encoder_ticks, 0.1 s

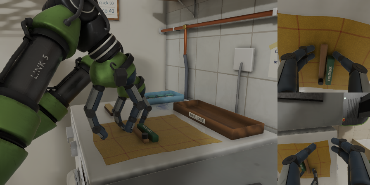R joints -51 30 104 -31 -104 -145, 462 165 97, 0 0 -100, -100 0 0, 38, tips 0 -28 146, 12 27 147, -12 26 147. L joints 20 17 110 13 -89 164, 570 371 20, 0 0 -100, 100 0 0, 45, tips 0 32 145, 12 -31 147, -12 -30 147. Torso joints 522. Base. Camera 363 -229 257, 35 91 -21, 93 -36 -1
1465,2393,3231,1693,862,398,38,0,-28,146,12,27,147,-12,26,147,2273,2245,3300,2195,1038,3916,45,0,32,145,12,-31,147,-12,-30,147,522,0,0,2048

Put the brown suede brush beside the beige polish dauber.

1465,2393,3231,1693,862,398,38,0,-28,146,12,27,147,-12,27,147,2273,2247,3302,2194,1033,3918,46,0,32,145,12,-31,147,-12,-30,147,522,0,0,2048
